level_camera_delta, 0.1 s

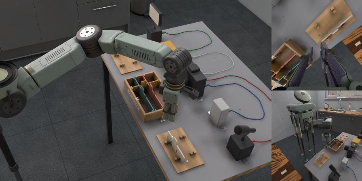R 140 906 799, 0 100 0, -36 0 -93, 20. Camera 1029, 1 70 71, 100 -2 0

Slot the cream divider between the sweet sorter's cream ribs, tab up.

R507502476500532500500
